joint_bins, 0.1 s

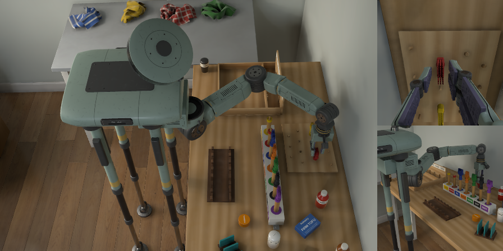R joints -39 100 85 87 80 96 42, 782 -51 76, 0 0 -100, -100 2 0, 30. Torso joints 616. Base. Camera 363 -1213 1680, -8 63 -77, 100 3 -7

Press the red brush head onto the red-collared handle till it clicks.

128 126 129 129 130 126 127 65 128 128 128 128
